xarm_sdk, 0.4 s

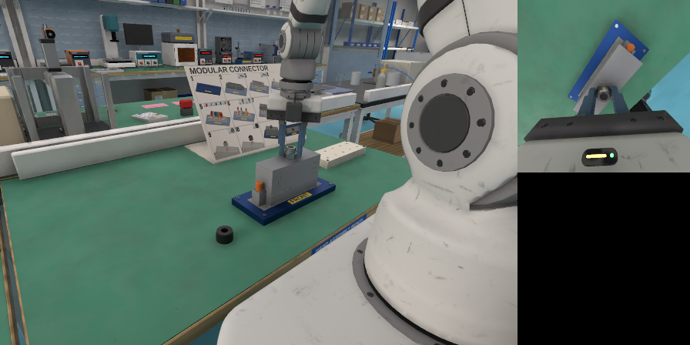R 431 -186 121, 0 -1 -100, -75 -66 0, 28. Base. Camera 26 275 346, 67 -61 -42, -66 -75 4
arm.set_servo_cartesian([430.8, -185.5, 121.0, 179.8, -0.3, -49.0])
arm.set_gripper_position(220)
base.move(0.0, 0.0, 0.0)

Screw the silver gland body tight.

arm.set_servo_cartesian([430.9, -185.5, 120.8, 180.3, -0.2, -100.0])
arm.set_gripper_position(11)
base.move(-0.1, 0.0, 0.0)
